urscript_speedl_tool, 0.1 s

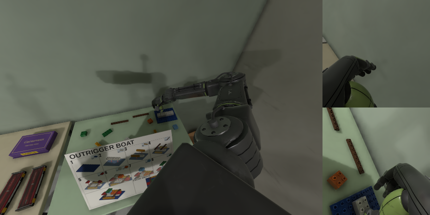R -23 602 556, 8 99 9, -78 1 63, 24, tips 15 20 124, 16 74 125, 6 43 74, -10 40 66, -21 39 60. L -528 133 150, 23 37 90, 97 -4 -23, 96, tips 15 12 123, 21 -106 124, 4 -106 125, -13 -107 122, -28 -104 102. Base. Head -50 46. Camera 689, 0 72 69, 100 0 0

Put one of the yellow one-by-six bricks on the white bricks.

speedl(in_tool([0.183, -0.036, -0.017, -0.09, 0.20, -1.16]), a=5) # right
rq_move(192) # right
set_thumb([0.000, 0.000, 0.000]) # right
set_index([0.000, 0.000, 0.000]) # right
set_middle([0.000, 0.000, 0.000]) # right
set_ring([0.000, 0.000, 0.000]) # right
set_little([0.000, 0.000, 0.000]) # right
speedl(in_tool([0.000, 0.000, 0.000, 0.00, 0.00, 0.00]), a=5) # left
rq_move(0) # left
set_thumb([0.000, 0.000, 0.000]) # left
set_index([0.000, 0.000, 0.000]) # left
set_middle([0.000, 0.000, 0.000]) # left
set_ring([0.000, 0.000, 0.000]) # left
set_little([0.000, 0.000, 0.000]) # left
set_base([0.000, 0.000, 0.00])
set_head([0.00, 0.00])
